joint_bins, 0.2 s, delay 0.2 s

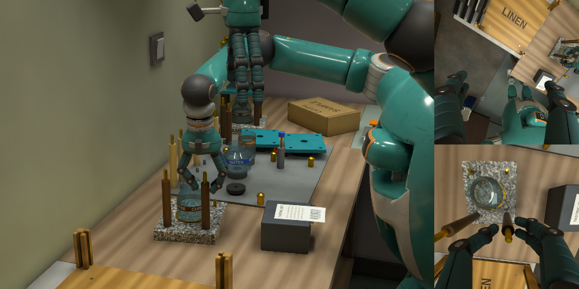R joints 106 54 -86 90 -80 89 74, 507 -165 142, -5 -11 -99, -96 28 2, 26, tips 0 -22 145, 12 21 146, -12 21 147. L joints 138 56 -85 62 -60 115 -48, 492 187 469, 0 0 -100, 0 -100 0, 126, tips 0 75 145, 12 -74 147, -12 -74 147. Torso joints 461. Base. Camera 671 1088 703, -14 -93 -34, -99 16 -1

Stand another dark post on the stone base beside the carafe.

136 130 128 126 136 135 125 55 128 128 128 128 128 128 128 128 128 126 127 128 128 128 127 127 255 128 128 128 128 128 128 128 128 128 129 128 128 128
